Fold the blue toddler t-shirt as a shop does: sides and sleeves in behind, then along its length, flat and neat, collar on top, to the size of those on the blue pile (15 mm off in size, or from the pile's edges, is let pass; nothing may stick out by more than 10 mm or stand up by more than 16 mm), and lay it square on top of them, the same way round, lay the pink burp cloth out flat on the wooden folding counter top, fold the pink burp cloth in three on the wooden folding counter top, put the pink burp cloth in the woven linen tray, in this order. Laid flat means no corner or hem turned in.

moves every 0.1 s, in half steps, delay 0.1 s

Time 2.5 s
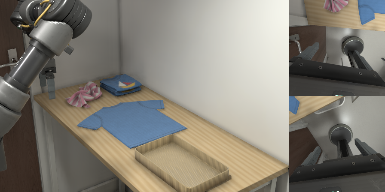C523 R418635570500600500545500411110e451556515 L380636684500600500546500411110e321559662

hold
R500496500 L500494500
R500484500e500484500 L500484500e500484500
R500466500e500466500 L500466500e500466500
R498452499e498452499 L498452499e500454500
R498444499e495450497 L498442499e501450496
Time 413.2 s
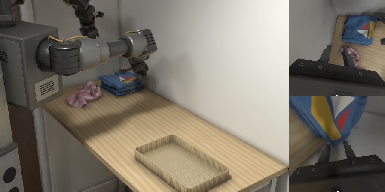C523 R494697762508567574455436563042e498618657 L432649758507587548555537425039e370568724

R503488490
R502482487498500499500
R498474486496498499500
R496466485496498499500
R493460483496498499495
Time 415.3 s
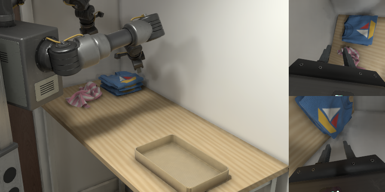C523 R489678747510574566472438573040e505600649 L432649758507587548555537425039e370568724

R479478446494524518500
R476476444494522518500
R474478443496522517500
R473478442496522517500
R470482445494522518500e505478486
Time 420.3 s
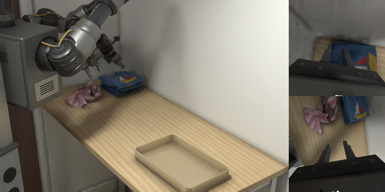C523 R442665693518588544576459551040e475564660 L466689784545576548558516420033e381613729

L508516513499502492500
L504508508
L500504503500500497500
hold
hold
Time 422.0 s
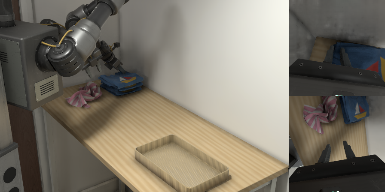C523 R442665693518588544576459551040e475564660 L468698789549574547558512420016e383625725

L503500495500500500493
L503502495
L502500497500500500497
L503500495
L503500495
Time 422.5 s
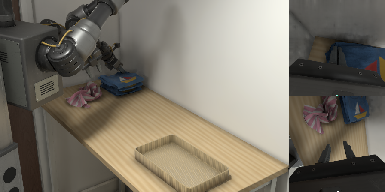C523 R442665693518588544576459551040e475564660 L468699788549574547558512420002e384625725

L503502495
L502502494
hold
hold
hold
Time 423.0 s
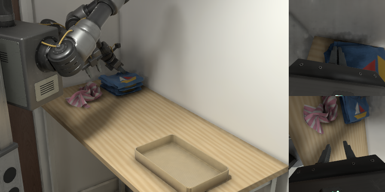C523 R442665693518588544576459551040e475564660 L469699787549574547558512420002e384625725

L502496501
L500494503
L499490504
L498488506
L498486506
L497488505
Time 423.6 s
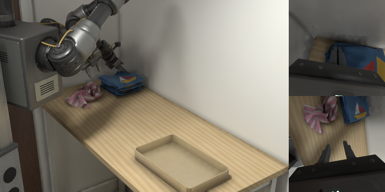C523 R442665693518588544576459551040e475564660 L469697787549574546558512419002e384624725

hold
L500498500
hold
hold
hold
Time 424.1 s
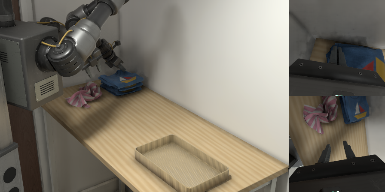C523 R442665693518588544576459551040e475564660 L469696788549574547558512419002e383623726

L500502503
L501502506
L503502507
L503502507
L501504508
L500502507
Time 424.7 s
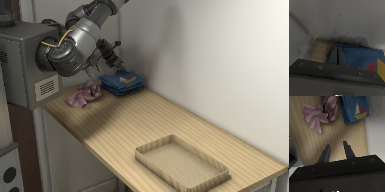C523 R442665693518588544576459551040e475564660 L469696789549574546558512419002e385625724

hold
hold
hold
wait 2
L500502503
L499502504
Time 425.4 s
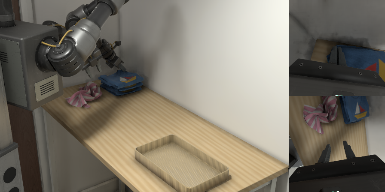C523 R442665693518588544576459551040e475564660 L469697790549574547558512419002e386627722

L499504504
L498500506500500500509
L497500505502500501500
L494500508502500501516
L493500510503500502500
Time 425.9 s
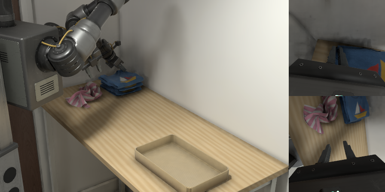C523 R442665693518588544576459551040e475564660 L468697792549574547558513420016e388628721

L493498510503500502505
L494496508
L493494507503500502504
L493486500505500503500
L490472493505500503500
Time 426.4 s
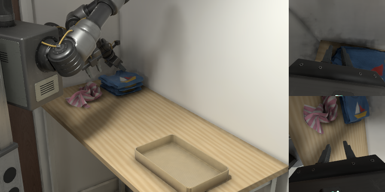C523 R442665693518588544576459551040e475564660 L467696794547573549558516420027e388628721

L488458486505500503500
L487450481505500503504
L486450475504498508500
L486454471501498513500e495440507
L487458464500498514500
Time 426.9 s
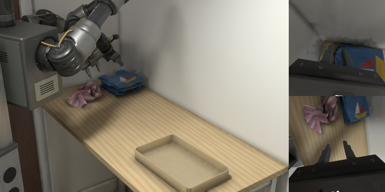C523 R442665693518588544576459551040e475564660 L463685789543573552557522421031e379615730

L487458459498498513500
L485458455498496513500
L485456455500496514503
L482460456500496514500
L481460457498498513504
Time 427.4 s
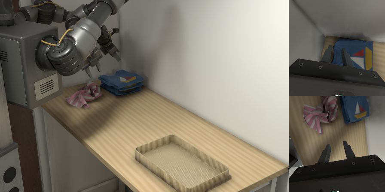C523 R442666693518588544576459551040e475564660 L460674779533578553556529422033e380602729

L478464462498496513500e503456485
L475464463497496510500
L472464463496496509500
L468464465495496511500
L467466464495496511503
